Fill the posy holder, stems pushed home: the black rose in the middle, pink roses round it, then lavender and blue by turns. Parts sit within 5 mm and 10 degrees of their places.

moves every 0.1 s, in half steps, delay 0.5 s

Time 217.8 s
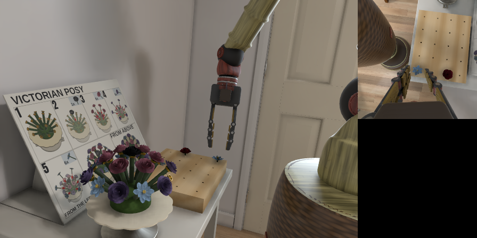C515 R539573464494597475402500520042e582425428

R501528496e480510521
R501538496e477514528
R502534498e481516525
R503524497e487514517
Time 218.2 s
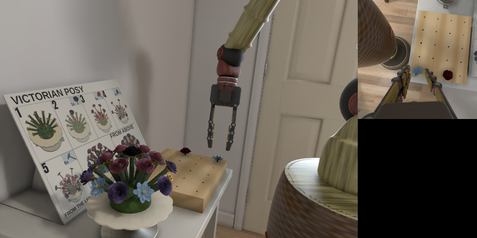C515 R538574463494597475402500520042e582425428

R502510498e492508510
R502502498e495504505
Re497502503
hold
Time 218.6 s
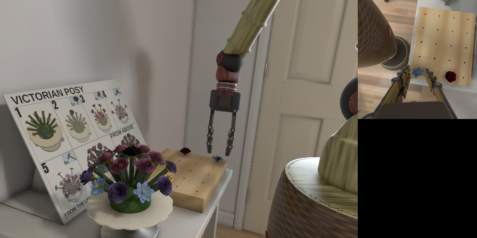C515 R538580463494597474402500520042e578428432

R502496500500500500490
hold
hold
hold
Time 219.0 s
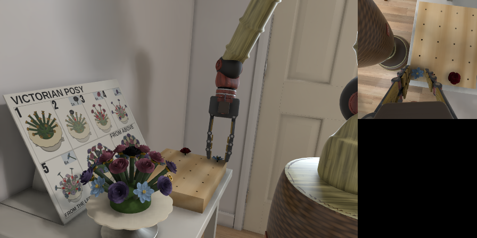C515 R538583462494597475402500520042e578429434

hold
hold
hold
hold
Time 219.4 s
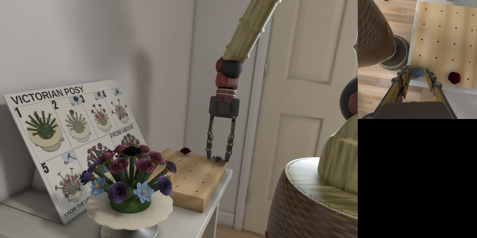C515 R538583463494597474402500520042e578429434

R502494498502500500496
R502482498
R502462498500500500500
R502434498
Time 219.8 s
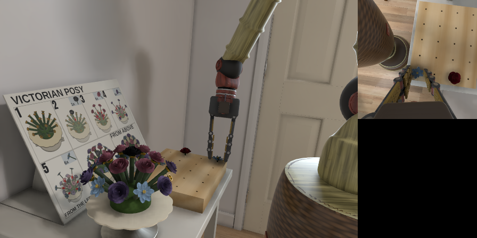C515 R538583463494597474402500520035e578429434

R501412496500496502500
R500408480504484507500
R496418464507472515500
R493434450508466517500
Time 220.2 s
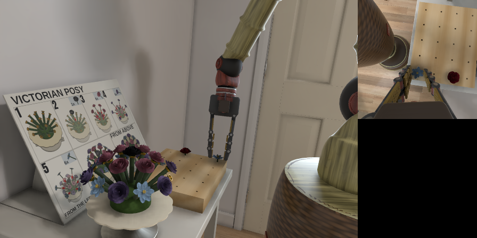C515 R538579463495597475402500520035e579427431

R489446443510466516500
R487456439510466516500
R486464438510466516500
R486470438510466516500
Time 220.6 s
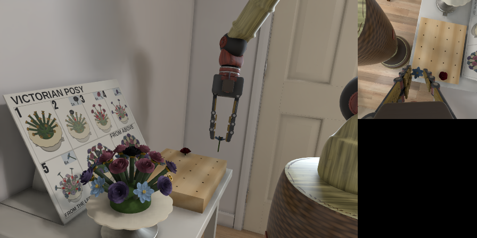C515 R538562459492597478401494510035e590420417

R486472438510468516500
R487476439512468516500
R487478441512466516500
R487482441513466513500
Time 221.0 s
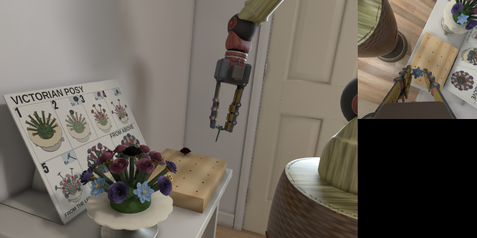C515 R535552447485597483403482484035e601416402

R485482442513466513500
R485484440513466513500
R487486441513466513500
R487488441515468513500e552516497
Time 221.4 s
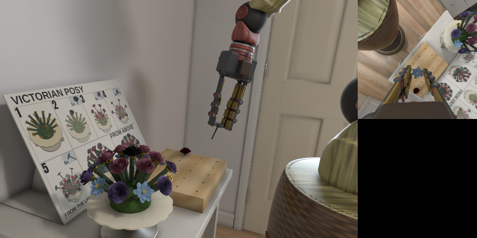C515 R532548434478597488412475459035e612416392

R485490442515468513500e548516506
R485490440515466513500e546518512
R483492440517466511500
R483494440517468511500
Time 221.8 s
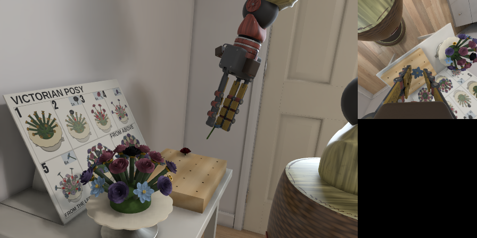C515 R528545421472596493428474436035e624418388

R482496438517468511500
R482498436517468511500
R481502434518468508500
R479506431520468508500
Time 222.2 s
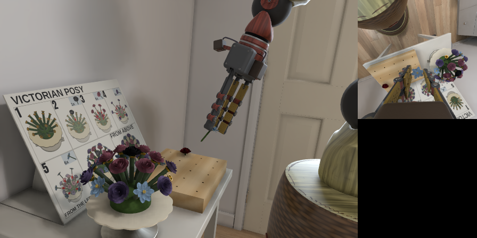C515 R525544410466594498445478420035e632420389

R476512429520468508500
R479520435518470508500
R483524442514474507500
R491524461509482504500
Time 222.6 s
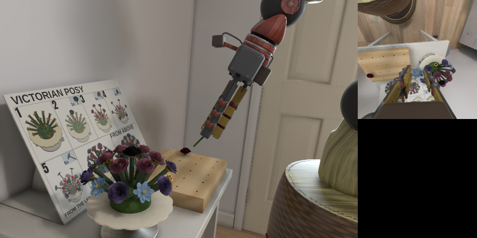C515 R520544395459591503469490406035e634421399

R498518480505490503500
R499510494502494502500
hold
R502498502500500500500
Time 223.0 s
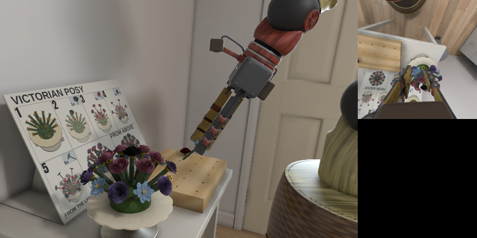C515 R515547383454589508488502401035e627422403

R502498502
hold
hold
hold
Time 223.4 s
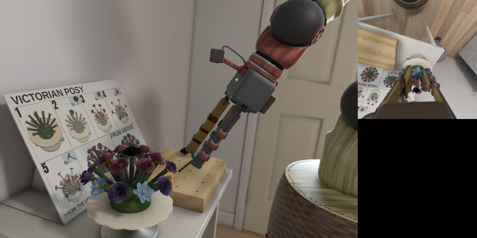C515 R514551379452587508495506400035e622423403

hold
hold
R503496503
hold
R503498503
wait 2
R497504503
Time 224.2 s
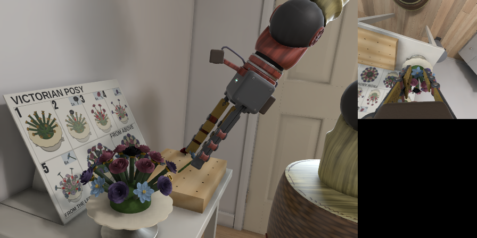C515 R514551379452587508495506400035e622423403

R489510505
R484514503502500500500
R482512504
R484512503500500500500
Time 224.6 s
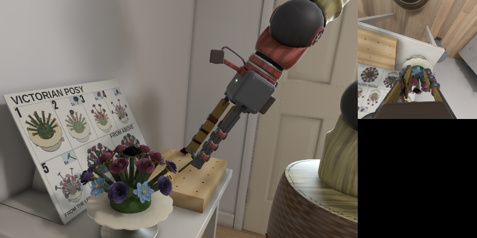C515 R514551379452587508495506400035e622423403

R487510505
R489510505501500506500
R493512504501502512500
R493512504501502514500
